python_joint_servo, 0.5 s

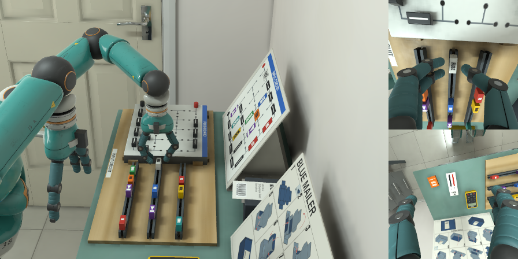R joints 149 71 -74 107 131 -107 -14, 372 -146 305, 0 0 -100, 0 100 0, 126, tips 0 -75 146, 12 74 147, -12 74 147. L joints 110 98 -78 119 -77 85 55, 436 329 68, 1 0 -100, 99 15 1, 28, tips 0 23 146, 12 -23 146, -12 -22 147. Torso joints 389. Base. Camera 730 -906 931, -13 84 -52, 99 16 2
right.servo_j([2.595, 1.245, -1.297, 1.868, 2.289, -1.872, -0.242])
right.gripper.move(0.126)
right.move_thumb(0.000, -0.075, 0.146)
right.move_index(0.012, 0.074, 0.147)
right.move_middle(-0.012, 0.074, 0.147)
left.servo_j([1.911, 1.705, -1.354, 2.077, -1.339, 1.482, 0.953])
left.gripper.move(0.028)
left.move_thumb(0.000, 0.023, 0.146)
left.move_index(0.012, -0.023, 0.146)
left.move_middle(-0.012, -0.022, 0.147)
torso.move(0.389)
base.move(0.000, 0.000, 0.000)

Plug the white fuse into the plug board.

left.servo_j([1.889, 1.702, -1.363, 2.082, -1.359, 1.455, 0.952])
left.gripper.move(0.000)
left.move_thumb(0.000, 0.008, 0.144)
left.move_index(0.012, -0.012, 0.146)
left.move_middle(-0.012, -0.010, 0.146)
